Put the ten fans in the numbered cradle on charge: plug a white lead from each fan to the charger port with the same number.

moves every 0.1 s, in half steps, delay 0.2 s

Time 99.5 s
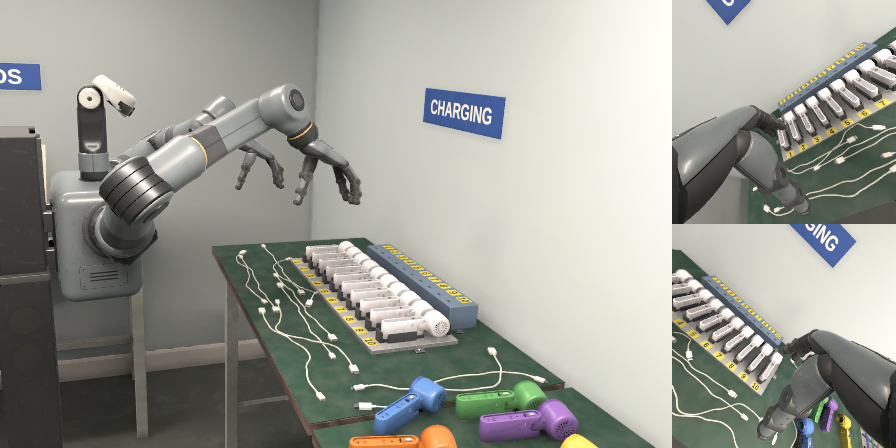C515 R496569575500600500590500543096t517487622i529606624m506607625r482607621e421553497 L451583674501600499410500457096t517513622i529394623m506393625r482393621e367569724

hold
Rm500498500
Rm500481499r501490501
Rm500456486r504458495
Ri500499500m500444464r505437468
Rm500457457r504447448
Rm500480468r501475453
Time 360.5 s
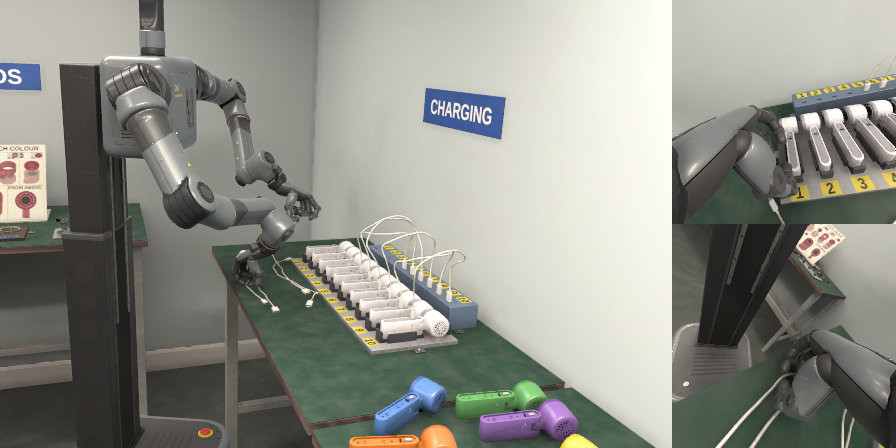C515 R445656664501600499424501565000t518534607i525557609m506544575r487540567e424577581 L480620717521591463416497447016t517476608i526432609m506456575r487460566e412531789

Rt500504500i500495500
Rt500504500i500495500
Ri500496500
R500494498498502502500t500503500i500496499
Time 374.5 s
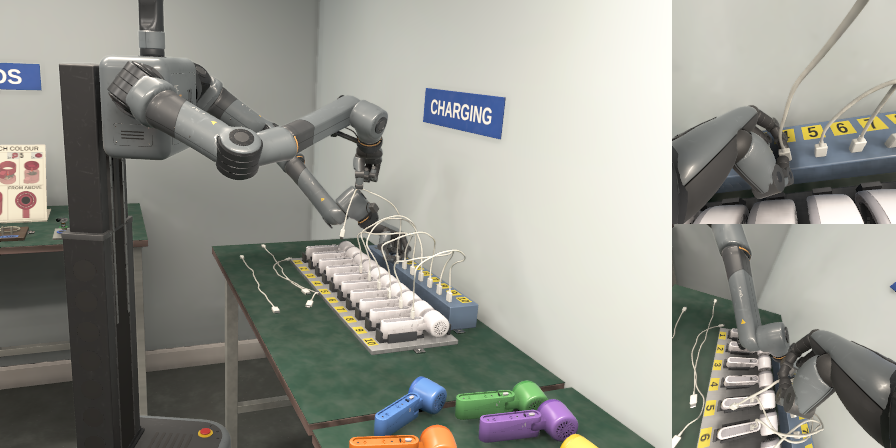C515 R520581657492600498522504597000t517539608i524550609m506545563r486543556e450549584 L551638683523589461417497445000t517466607i524447609m506455563r486458556e451561738

R498500502 L494486519t500502500i500497500e500486526
L485470535t500503500i500497499e495476553
L461458538500504500500t500508502i501489500m500501504r500501504e483472576
L435452532500508500500t500509501i501487500m500500506r500502506e472470589
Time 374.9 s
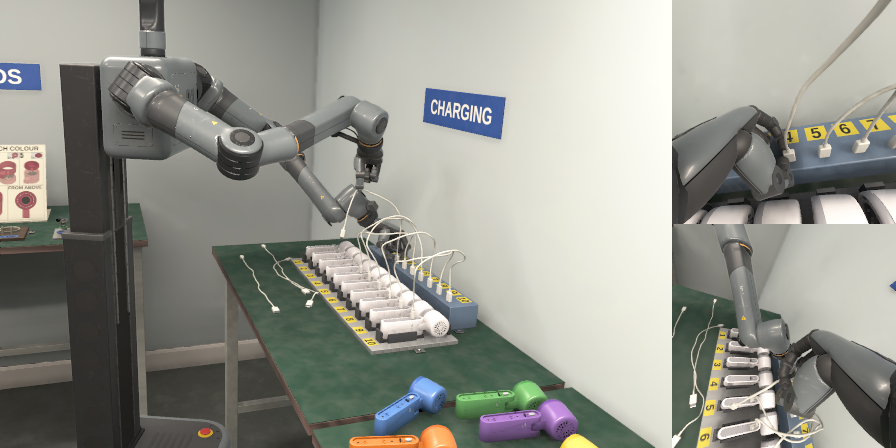C515 R520581657492600498522504597000t517539608i524550609m506545563r486543556e450549584 L549635686523589461417498445002t517469607i525444609m506455563r486458556e451558744

L415454515500512502500m500499507r500502508e465470585
L403458498502514502500t500502499m500500506e464472573
L402462484502516502500i500499500m500500505r500500504e467474559
R500500500 L405466474501518506500m500501504e472474547
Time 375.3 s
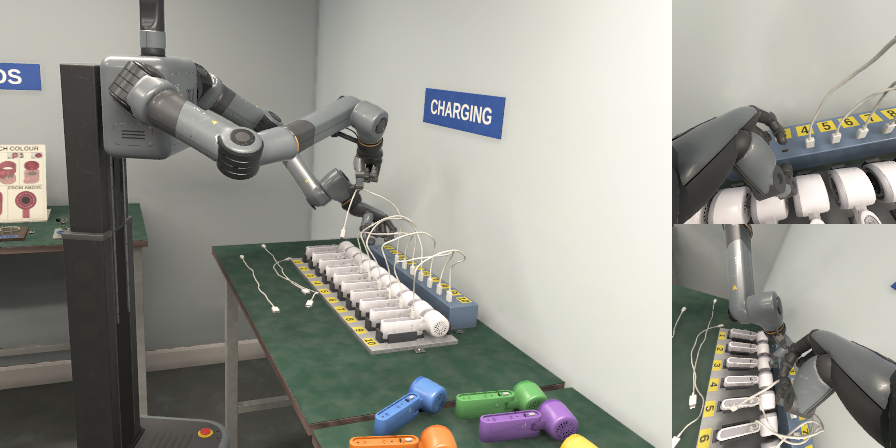C515 R520581658492600498522504597000t517539608i524550609m506545563r486543556e450549584 L532625691520590461413498451017t517477608i526432609m506455570r487460564e444552761

R501504512500496500500 L416472461499520510500r500500502e486478527
R501510532500492500500 L429478450499522512500e501480512
R499518556500488500500 L456486454499518512500m500500501
R500522574500484500500 L479494466499512512500
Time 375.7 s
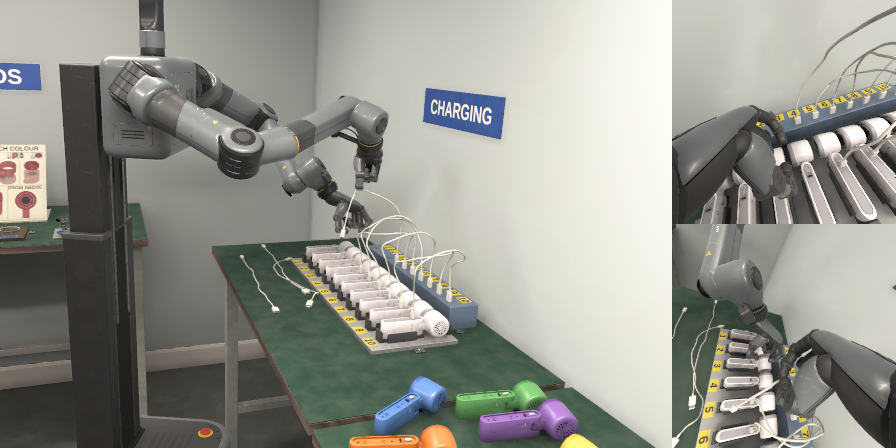C515 R520582660492600498520504598000t517539608i524550609m506545563r486543556e451549586 L514619683509590458407493464016t517476607i526432609m506456574r487460566e441547768

R501522576500484500500 L492500483
R500518568500486500500 L497500494498502502500
R498512548500490500500
R496508528500492498500
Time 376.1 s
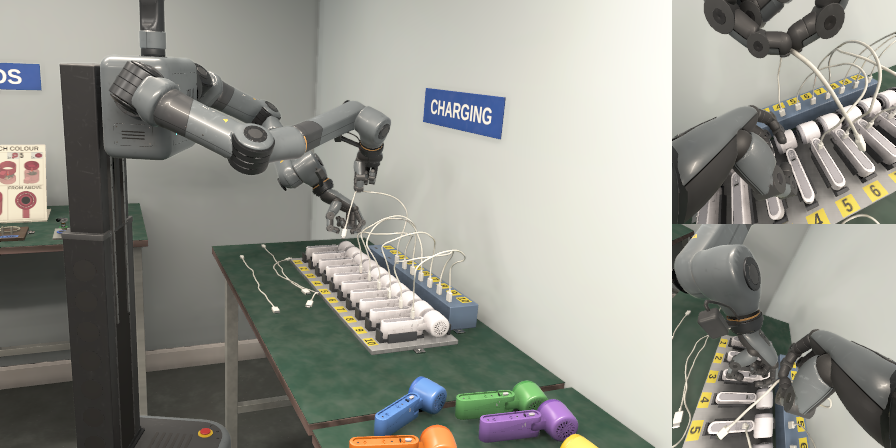C515 R520587676491600497508504600000t517539608i524550609m506545563r486543556e455548599 L511618678502590457406488469016t517476607i526432609m506456575r487460567e442546767

L500500498
hold
R502500498
hold
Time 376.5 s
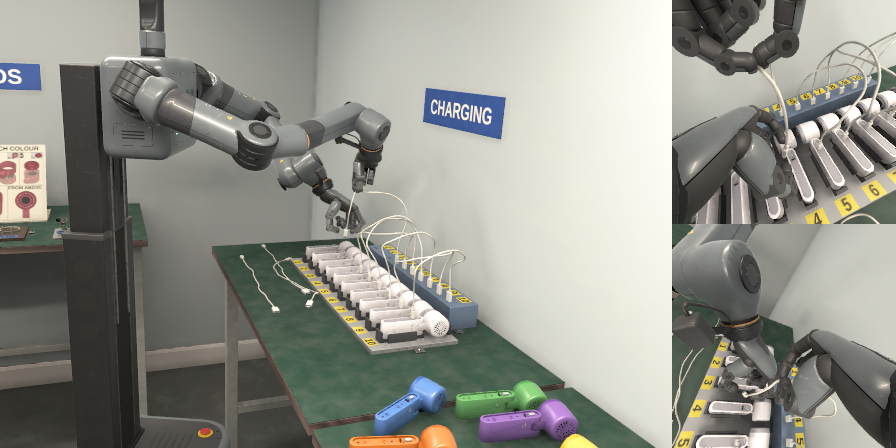C515 R519588679492600497505504600000t517539608i524550609m506545563r486543556e456547603 L511618678502590457406488469016t517476607i526432609m506456575r487460567e442546767

hold
hold
hold
hold
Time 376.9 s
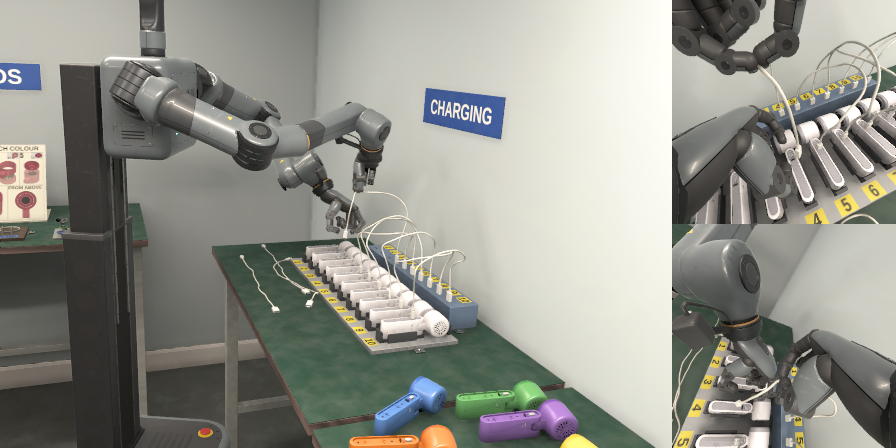C515 R520588680492600497505504600000t517539608i524550609m506545563r486543556e456547603 L511618678502590457406488469016t517476607i526432609m506456575r487460567e442546767

hold
hold
R500500502 L500500502
hold
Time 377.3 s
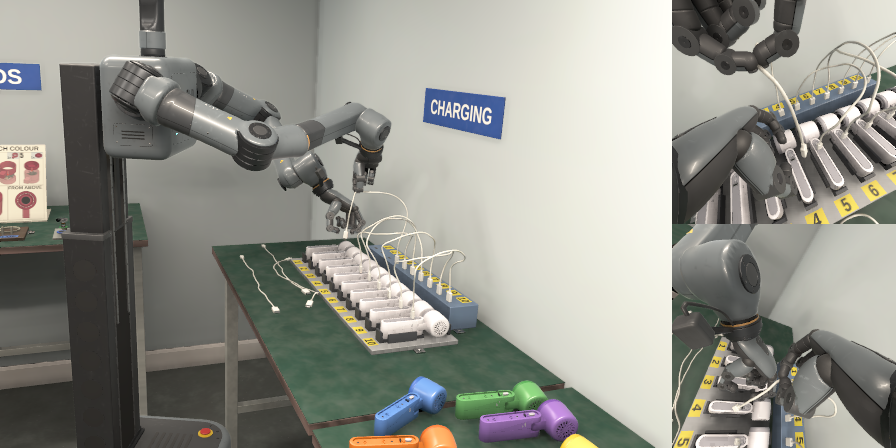C515 R520588679492600497505504600000t517539608i524550609m506545563r486543556e456547603 L511618678502590457406488469016t517476607i526432609m506456575r487460567e442546767

hold
hold
hold
R502500498500508500500 L495498506500492500500
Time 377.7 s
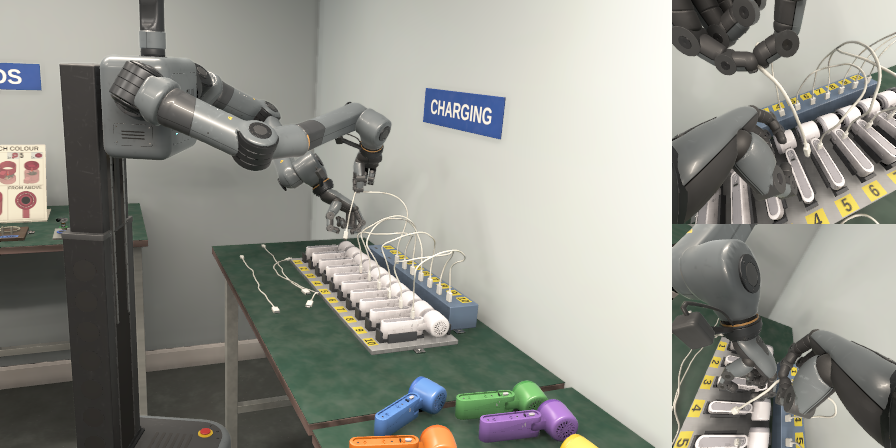C515 R520588680492600497505504600000t517539608i524550609m506545563r486543556e456547603 L511618678502590457406488469016t517476607i526432609m506456575r487460567e442546767

R505500494500518500500 L491498511502484500500
R507500489500528500500 L487496511502476498500
R509498487500534500500e491508471 L486494505504468498500
R509500487502538500500 L488496499504464500500
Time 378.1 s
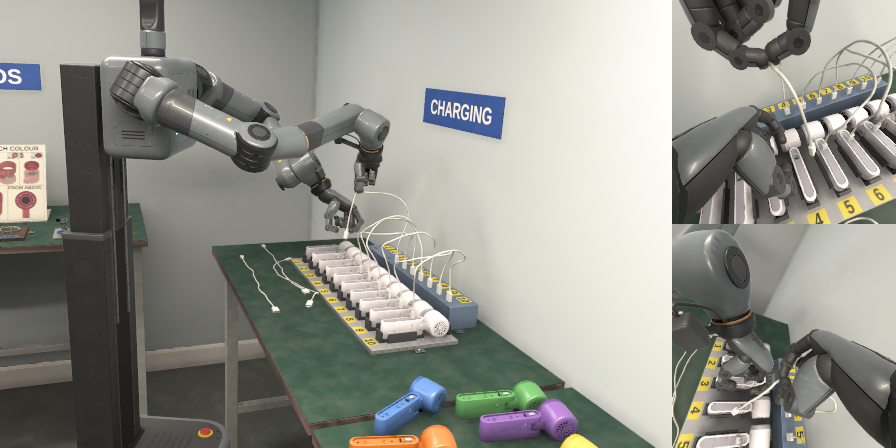C515 R521588679492600497517504598000t517539608i524550609m506545563r486543556e455549600 L509618680507591458409489459016t517476607i526432609m506456575r487460567e441548767

R511500487502538500500 L489496491504464500500
R509500487500534500500 L494496482504466502500
R507500489500530500500 L498498478504470502500e524520454
R505500492500524500500 L500498480504478502500
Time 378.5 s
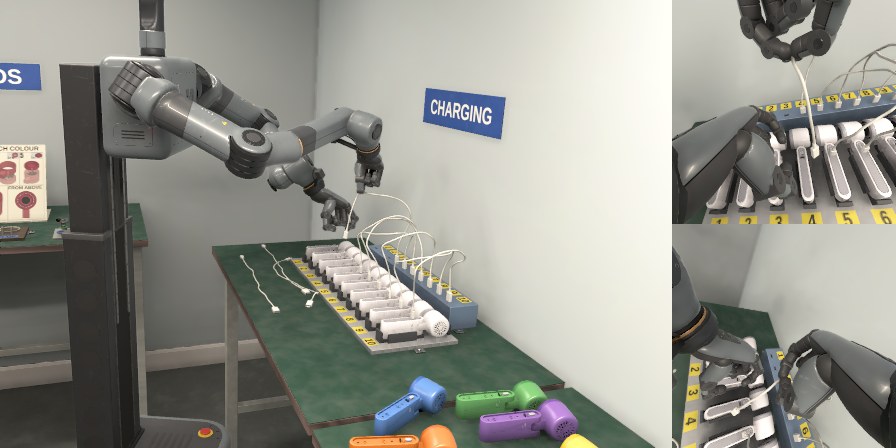C515 R523588676491600500543503590000t517539608i524550609m506545563r486543556e452551595 L508617679517592464423490437016t517476607i526432609m506456575r487460567e443553762

R501500494500516500500 L499498486504486502500
L499500494502492500500
R500500502
L500500502500500500500
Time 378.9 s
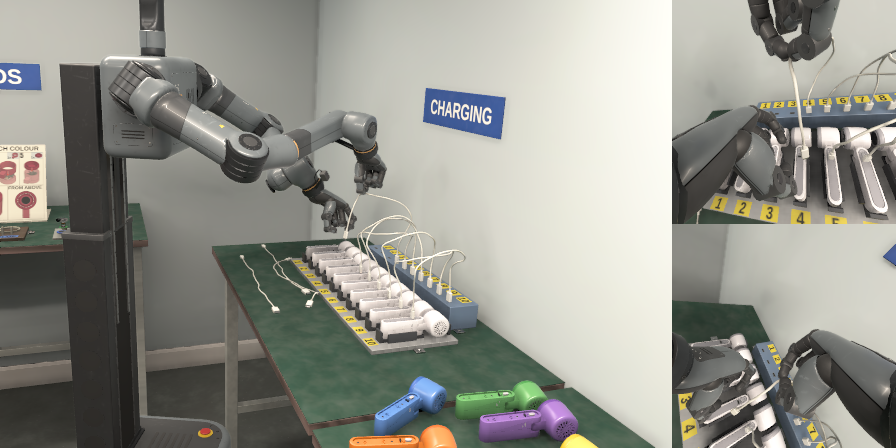C515 R524588674492600502554503584000t517539608i524550609m506545563r486543556e451552593 L508616676521593469432491427016t517476607i526432609m506456575r487460567e446556755

hold
hold
L508500479500498502500t500495500i499505500
L517498462498496504500
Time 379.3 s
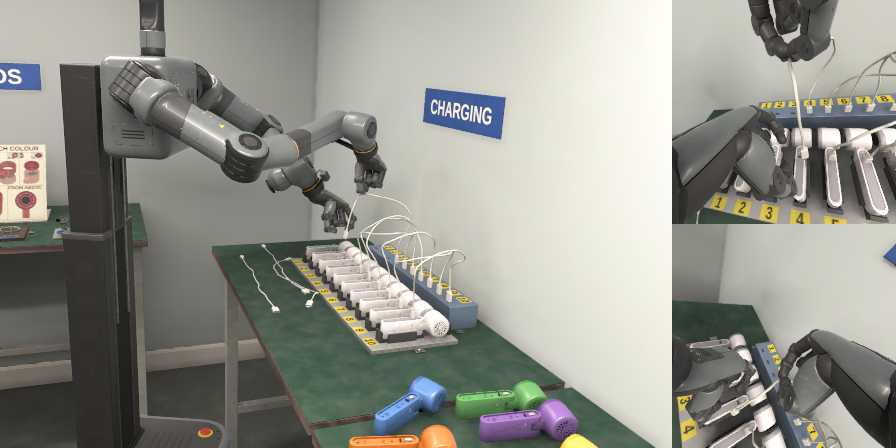C515 R524588675492600502554503584000t517539608i524550609m506545563r486543556e451552593 L508617676521593469432491427016t517476607i526432609m506456575r487460567e446556755

R500500498500502500500 L515498467498496504500
L510500481498496504500i499505500
Lt500499500i499505500
Lt500499500i499505500
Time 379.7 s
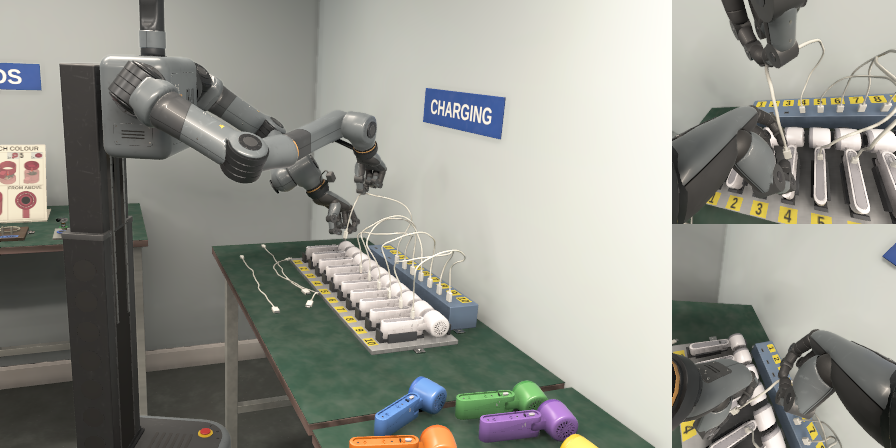C515 R524588674492600502555503584000t517539608i524550609m506545563r486543556e451552593 L511616670519593468434488425008t517471607i525437609m506456575r487460567e449557749

Lt500497500i499505500
Lt500497500i499505500
L500500500t500496500i499505500
Lt500496500i499505500
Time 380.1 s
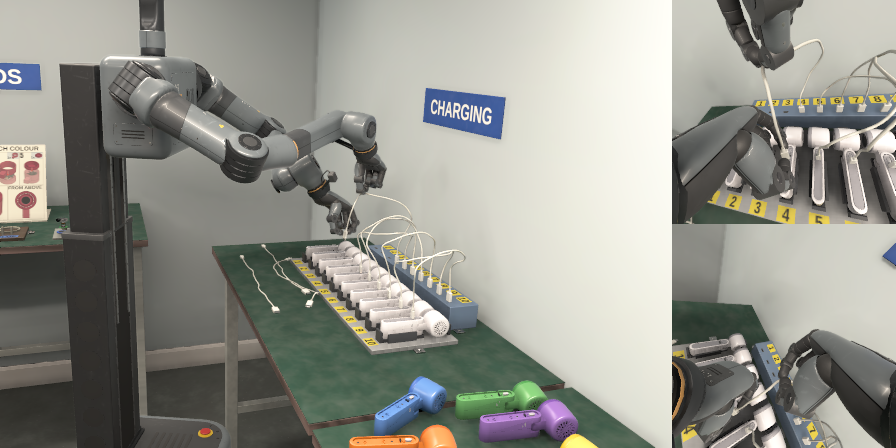C515 R524588675492600502555503584000t517539608i524550609m506545563r486543556e451552593 L511616670519593468435488425002t517469607i525444609m506456575r487460567e449557749

Lt500496500i499504500
Lt501500500i500501500
Lt501496497i499505496m500500499r500500499
Rt503515491i499486489m500500501r500500501 Lt502491495i499509493m500500497r500500497
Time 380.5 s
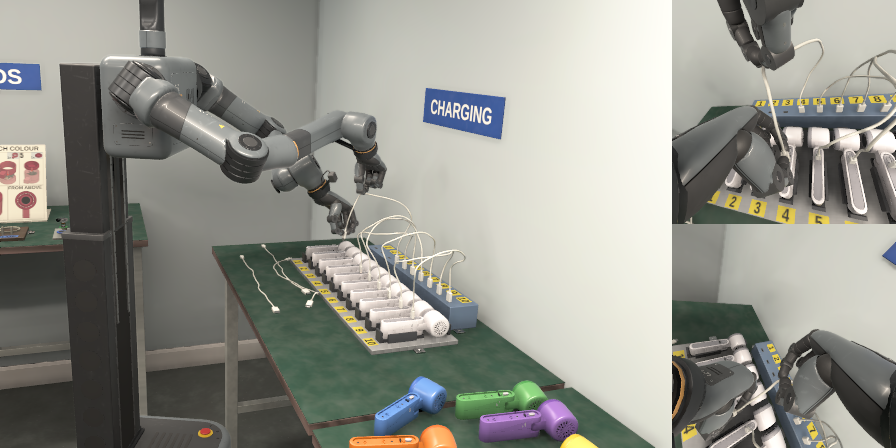C515 R524588675492600502555503584000t517539608i524550609m506545563r486543556e451552593 L511616670519593468435488425000t517466608i524447610m506456575r487460567e449557749

R502500500t502507495i500495494m500499504r500499504 Lt502487493i499512491
R504494496t501497498i501507498m500499508r500500506 L502504502502502500500m500500497r500500497
R503480488t500492499i501512499m500501508r500498509 L507512507502508496500t503486494i499512492m500500497r500500497
R502464472t500491500i501512500m500500506 L513524513501516492500m500500497r500500497
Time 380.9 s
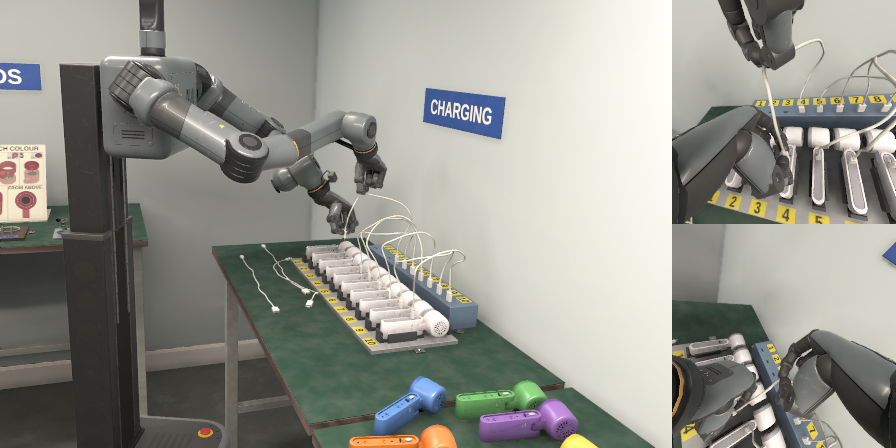C515 R524588674492600502555503584000t517539607i524552608m506544567r487542560e451552593 L511617670519593469434488426000t517466607i524448608m506456572r487460564e449557749

R498448452i501507501m500500505 L518538523501524490500m500500497r500500497e490494527
R495440440t500498501i500502501m500499503 L520544524499526488500i499513492m500500497r500500497e488494527
R493442440 L520546522499524488500
R492454451 L518544519499520490500m500500497r500499497
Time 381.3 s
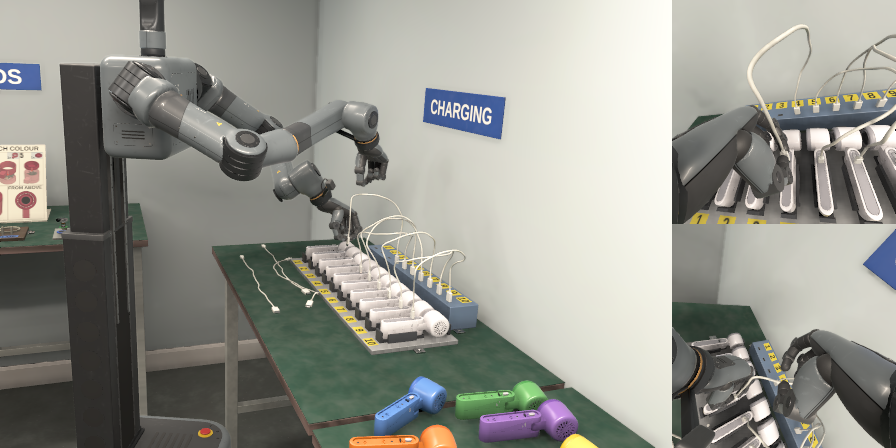C515 R524577666492600502555503584007t517530607i525563608m506544575r487540566e451549586 L515624674520592466423494437000t517465607i524448609m506456568r487460560e447556753

R493470466 L511540513499514492500
R496484482 L507532509500508496500
R499494492 L504524504500504498500m500499498r500499499
R500498498498498500500 L502514502
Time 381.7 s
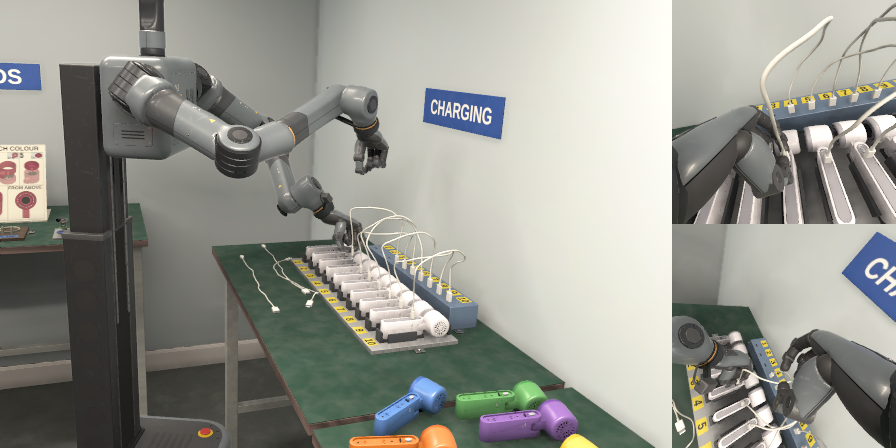C515 R522570658492600502555503584006t517531608i525562609m506544575r487541566e449547581 L518633677521591464416498446000t517465607i524448609m506456565r487459557e444558755

R500500500
R500500502500500500500
R500500500
hold
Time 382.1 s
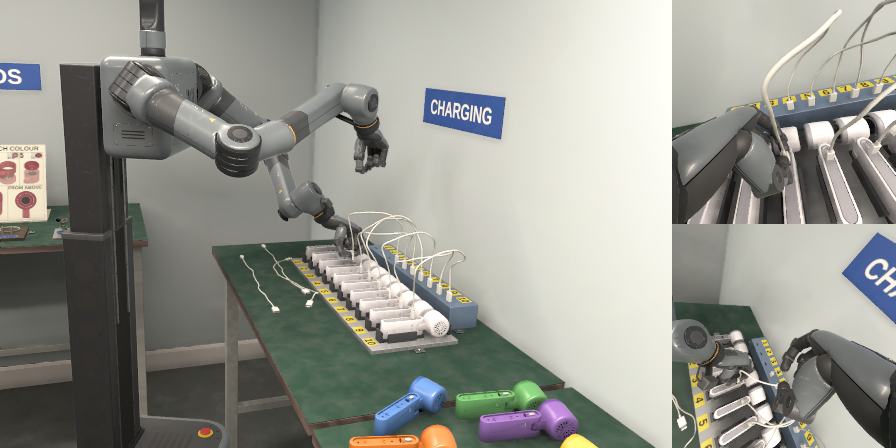C515 R522570658492600501554503584006t517531608i525562609m506544575r487541566e449547581 L518634677522591464416498446000t517465607i524448609m506455564r487458557e444559755

L500502500
L500506498
L500508498500500502500
L500508500
L500508500
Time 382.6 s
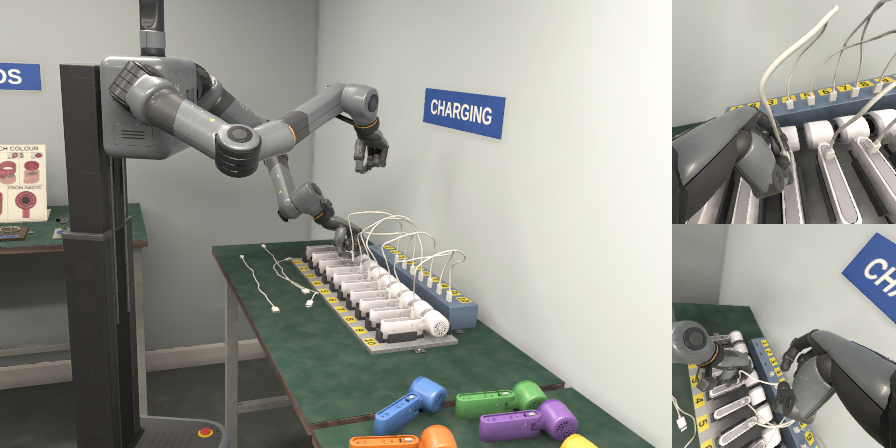C515 R522570657492600501554503584006t517531608i525562609m506544575r487541566e449547581 L518636677521591464416498446000t517465607i524448609m506455564r487458557e444560754

L500508500502500500500
L500508500
L498510500e504498498
L498512500
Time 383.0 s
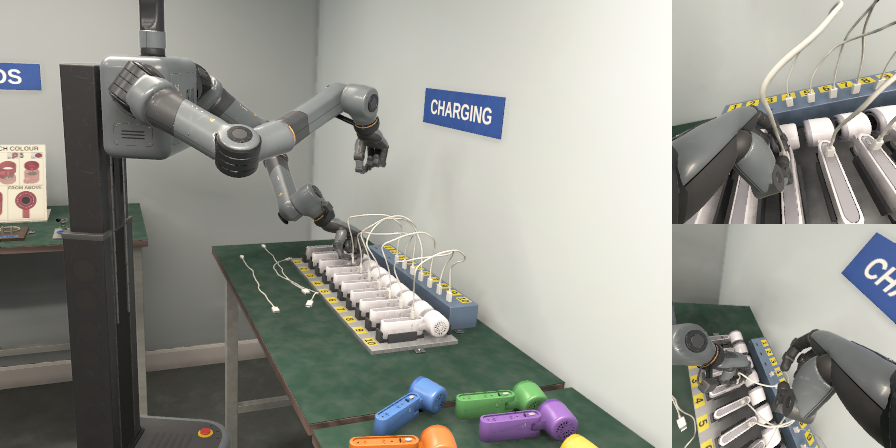C515 R522570657492600501554503584006t517531608i525562609m506544575r487541566e449547581 L518637677521591464416498446000t517465607i524448609m506455564r487458557e444560753

hold
hold
hold
hold
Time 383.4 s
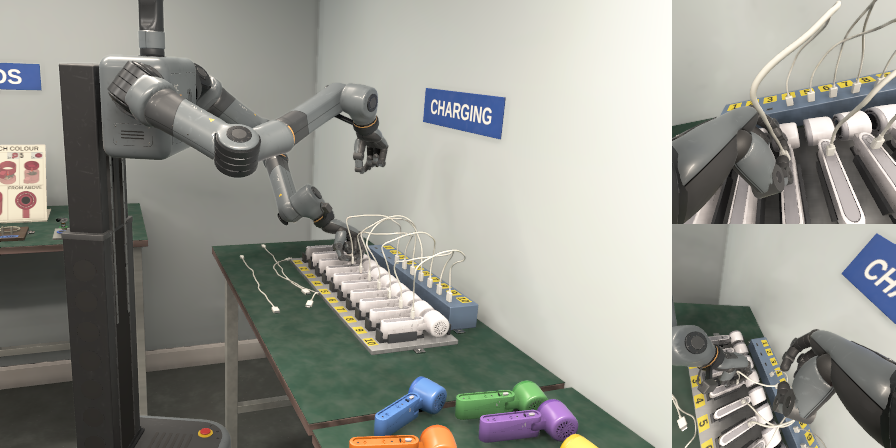C515 R522570658492600501554503584006t517531608i525562609m506544575r487541566e449547581 L518638677521591464416499446000t517465607i524448609m506455564r487458557e444560753

L500498500
L500486498
L500484498
L500490500
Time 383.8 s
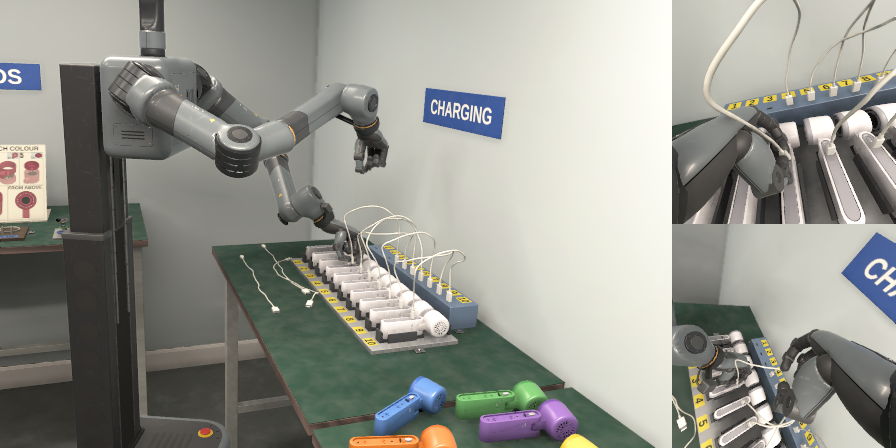C515 R522570657492600501554503584006t517531608i525562609m506544575r487541566e449547581 L518637677521591464416498446000t516465607i524448609m506455564r487458557e444560753

hold
hold
R500500502
hold
hold
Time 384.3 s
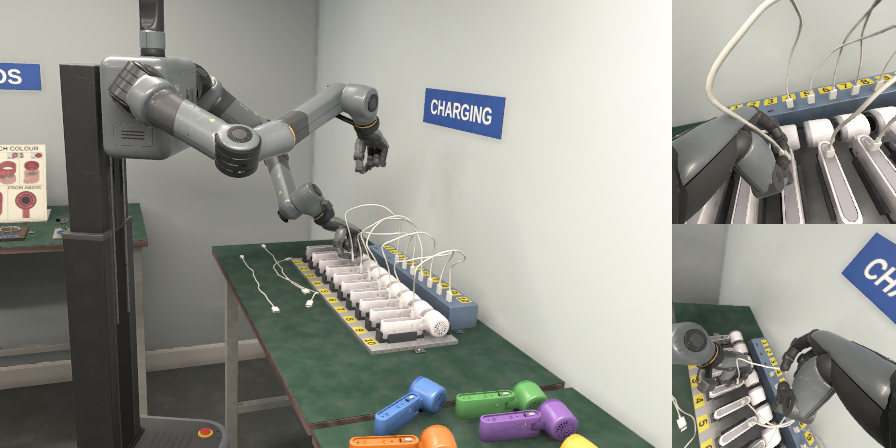C515 R522570657492600501554503584006t517531608i525562609m506544575r487541566e449547581 L518636677521591464416498446000t516465607i524448609m506455564r487458557e445559754

hold
L500500502512502505500
L500502502525502510500
L500504498525502510500
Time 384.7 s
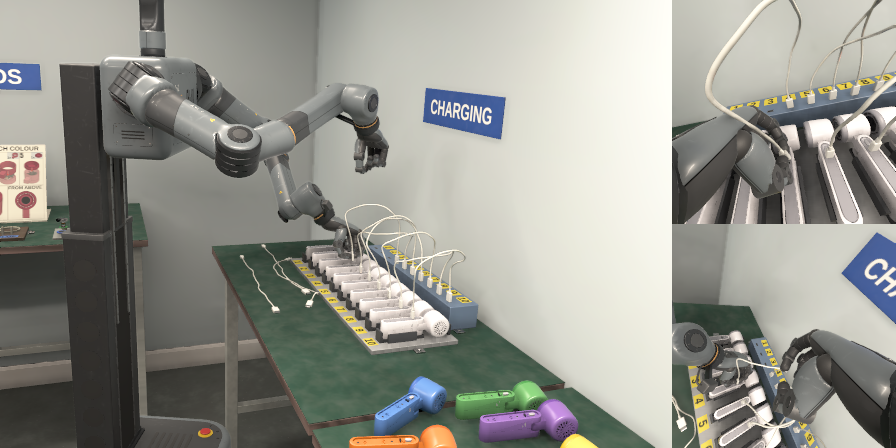C515 R522570658492600501554503584006t517531608i525562609m506544575r487541566e449547581 L518636677520593467416499446000t516465607i524448609m506455564r487458557e445559753

R500500496 L499506494519502508500
L500508496
L500508500
L498510502
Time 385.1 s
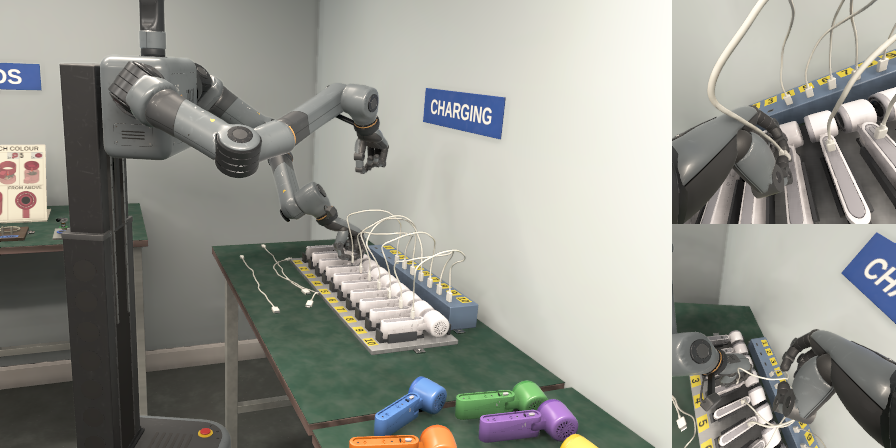C515 R522570657492600501554503584006t517531608i525562609m506544575r487541566e449547581 L518637677514597480415502448000t516465607i524448609m506455564r487458557e449558748

R500500504 L498510502500500500500
L500510500e504498496
R502502498 L500510498
hold
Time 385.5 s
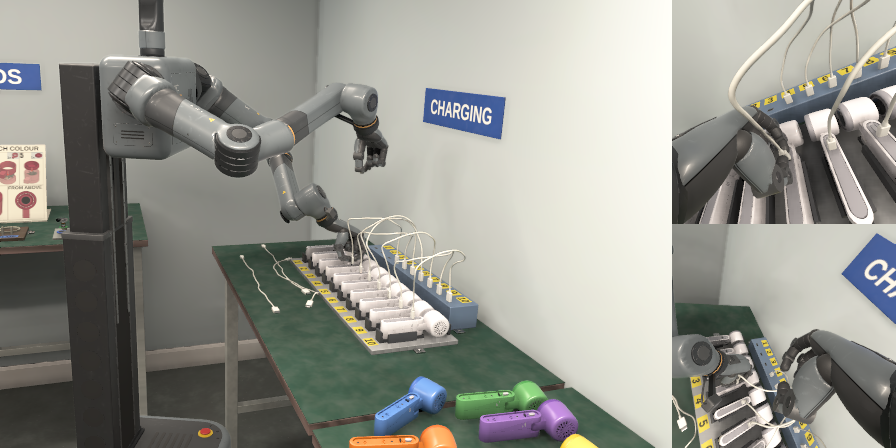C515 R522570658492600501554503584006t517531608i525562609m506544575r487541566e449547581 L518638678514597480415502447000t516465607i524448609m506455564r487458557e449558748

hold
hold
L500512500t504486493i499515489r500499500
R502500500 L500516498t504485493
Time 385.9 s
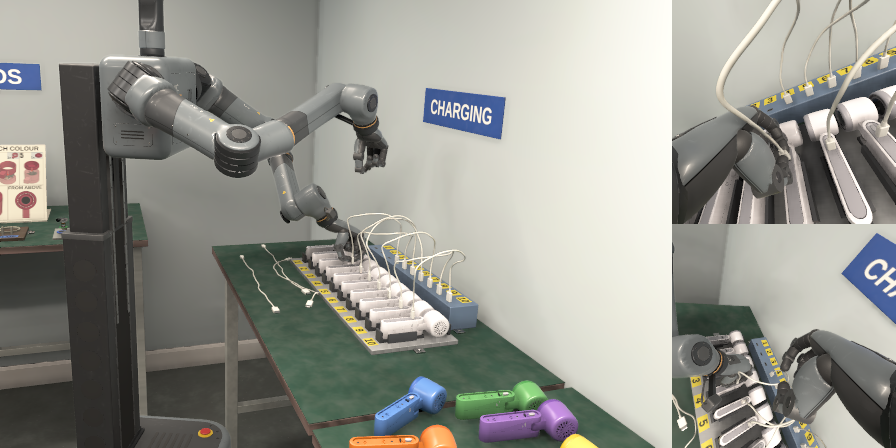C515 R522570657492600501554503584006t517531608i525562609m506544575r487541566e449547581 L518638677514597480415502447000t516465607i524448609m506455564r487458557e449558748

L498520500
L498520500502500500500
L498514498503500494500
L496514498503500492500
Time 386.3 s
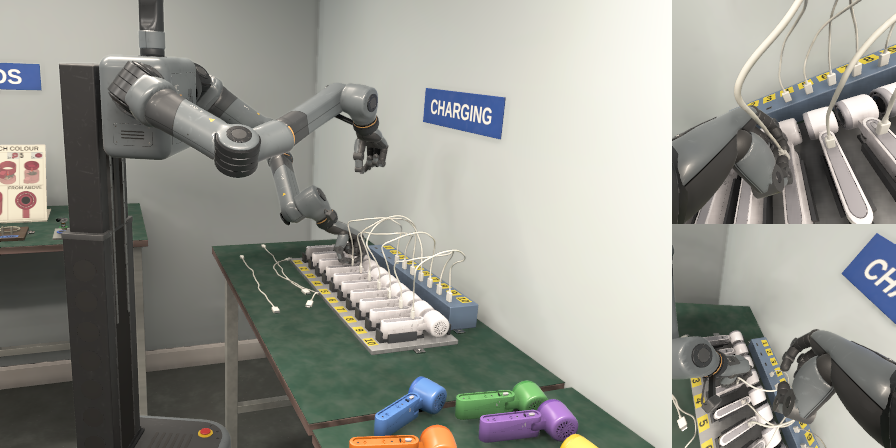C515 R522570657492600501554503584006t517531608i525562609m506544575r487541566e449547581 L518639677514597480415502447000t516465607i524448609m506455564r486457557e449559747

L500516500499500506500
L502516500494500521500
L500512500497500510500
L498510498503500494500
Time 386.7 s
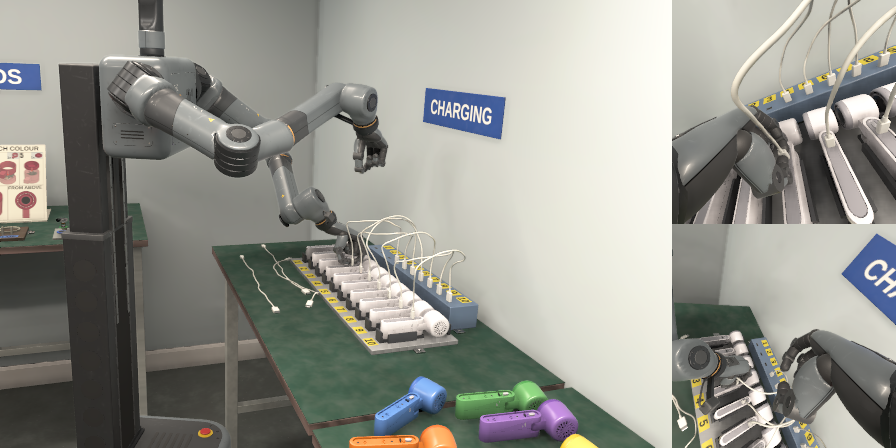C515 R522570657492600501554503584006t517531608i525562609m506544575r487541566e449547581 L518640677514597480415502447000t516465607i524448609m506455564r486457557e448560747

L498506498
L500502500
L500500498
hold
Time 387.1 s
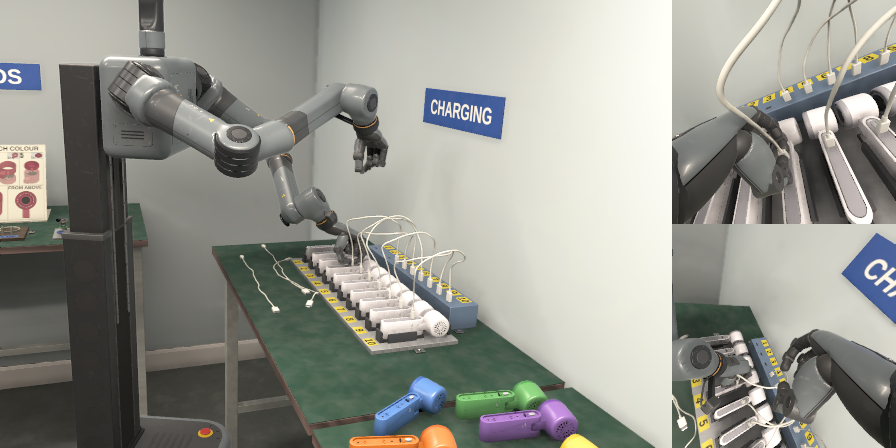C515 R522570657492600501554503584006t517531608i525562609m506544575r487541566e449547581 L518640677515597481415503447000t516465607i524448609m506455564r486457557e448560747

R500500502 L500502500
hold
hold
hold
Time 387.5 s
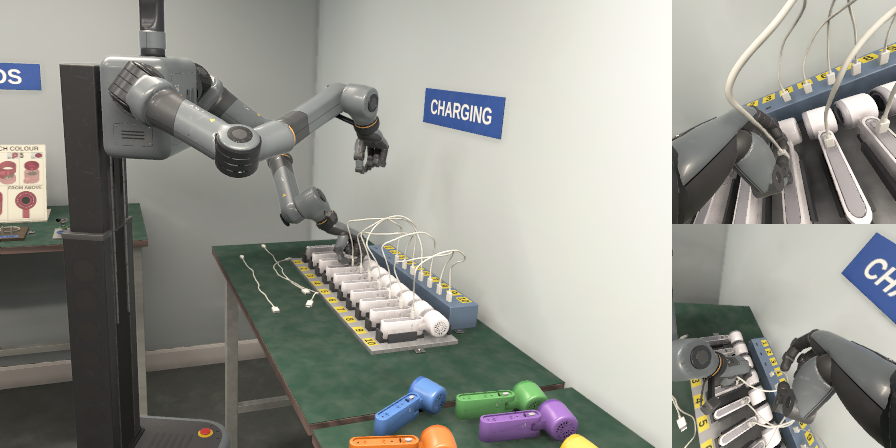C515 R522570658492600501554503584006t517531608i525562609m506544575r487541566e449547581 L518640677514597481415502447000t516465607i524448609m506455564r486457557e448560747

hold
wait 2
L500500498t502492497i499508495
L502498496t499500500i500501500
Lt500501500i500499500
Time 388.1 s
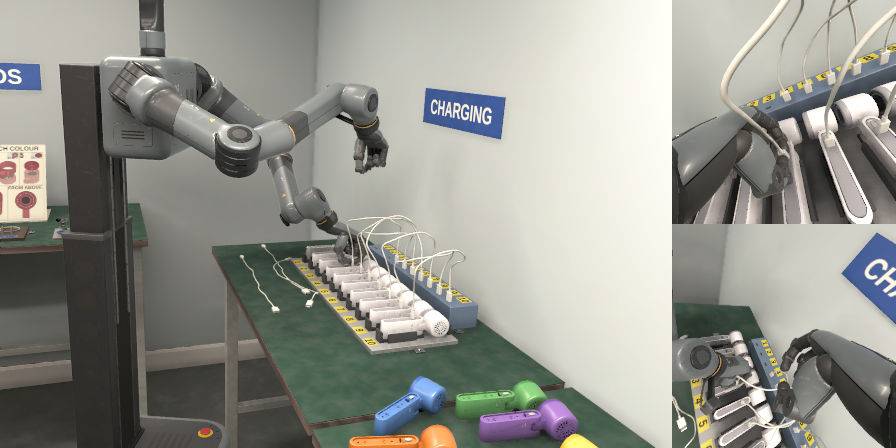C515 R522570658492600501554503584006t517531608i525562609m506544575r487541566e449547581 L518640677514597481415502447000t516465607i524448609m506455564r486457557e448560747

L500498500t500502500i500498500
R500500498 L497490510t500502500i500497500e501488512
L492480523t500503500i500497500e498482526
L483466540t501508501i501489499m500501504r500501504e492474547
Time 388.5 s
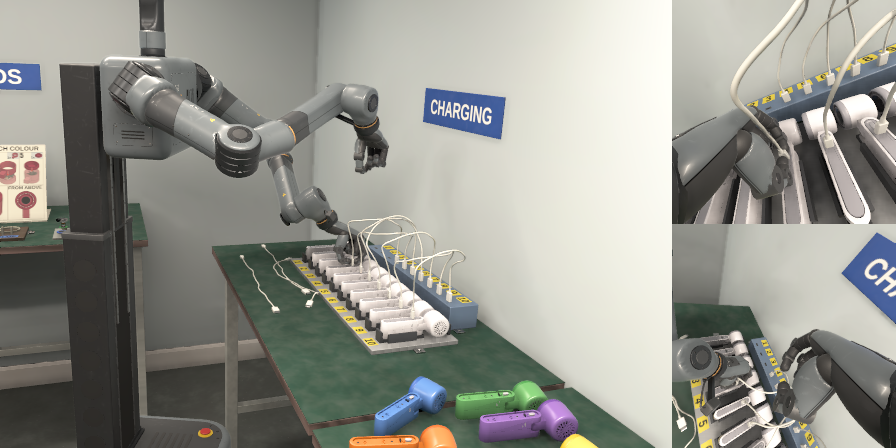C515 R522570658492600501554503584006t517531608i525562609m506544575r487541566e449547581 L518639677514597481415502447000t516467607i525446610m506455564r486457557e448560747

R498500502 L474456550t501511500i501486499m500500506r500501505
L470452545t501508500m500500506r500501505
L466456529t501502500m500500506r500501505
L473468516i500499500m500501505r500501505
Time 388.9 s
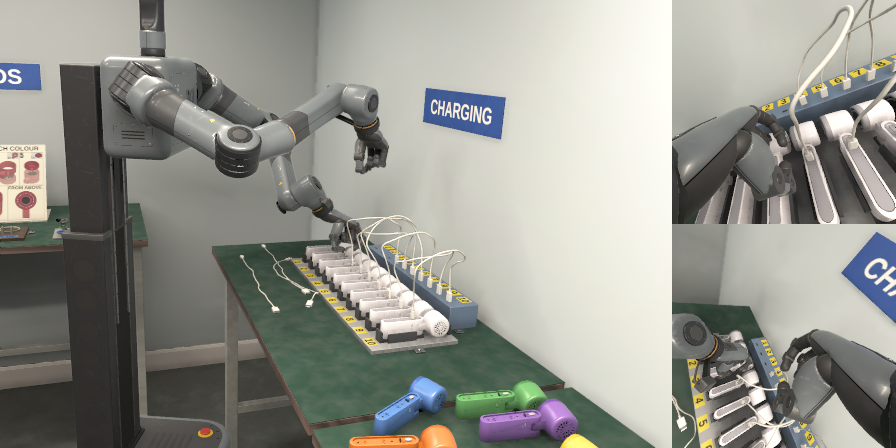C515 R522570658492600501554503584006t517531608i525562609m506544575r487541566e449547581 L513630687515597481415503447016t517477607i526433609m506455569r487458561e446553759

L483482508500500502500m500501504r500501504
L492492501
R500500498
Lm500500501
